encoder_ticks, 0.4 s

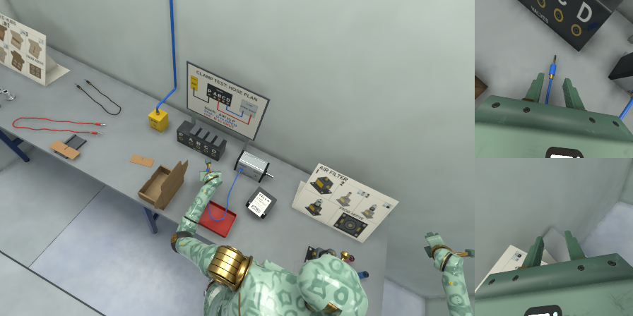R joints 78 79 -60 106 -152 79 51, 559 -510 1175, 74 -29 -60, -55 -78 -30, 42. L joints 9 38 8 101 45 -87 -124, 495 521 911, 54 32 -77, 50 -87 -1, 38. Torso joints 368. Base. Camera -106 287 2064, 55 10 -83, 42 -89 17
2936,2950,1361,3250,323,2942,2624,42,2153,2485,2140,3197,2557,1056,632,38,368,0,0,2048

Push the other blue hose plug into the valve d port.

2936,2950,1361,3250,323,2942,2624,42,2226,2489,2094,3061,2563,1110,578,38,368,0,0,2048
